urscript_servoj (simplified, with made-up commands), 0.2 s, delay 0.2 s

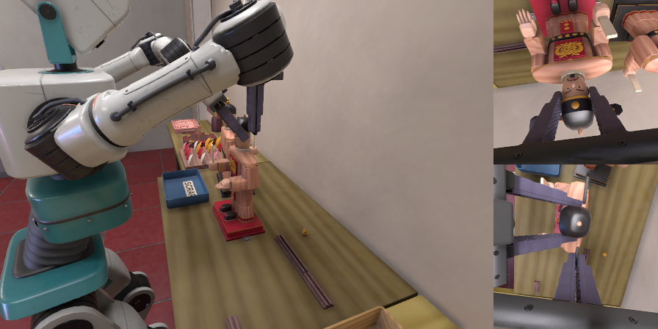R joints 123 36 -97 92 -63 101 -19, 447 -171 332, 0 0 -100, 97 -24 0, 4. L joints 115 1 -89 103 -103 86 -90, 445 -106 297, 60 -14 -79, 24 97 1, 47. Torso joints 337. Base. Camera 58 -704 518, 52 75 -41, 83 -56 1
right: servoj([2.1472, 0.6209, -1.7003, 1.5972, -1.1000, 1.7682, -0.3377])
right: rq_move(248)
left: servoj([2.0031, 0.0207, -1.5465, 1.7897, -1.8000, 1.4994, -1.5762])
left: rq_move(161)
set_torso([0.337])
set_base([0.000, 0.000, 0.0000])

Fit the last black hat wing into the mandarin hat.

right: servoj([2.1388, 0.5899, -1.6973, 1.5793, -1.0974, 1.7592, -0.3282])
right: rq_move(255)
left: servoj([1.9944, 0.0196, -1.5521, 1.7856, -1.8002, 1.4899, -1.5824])
left: rq_move(180)
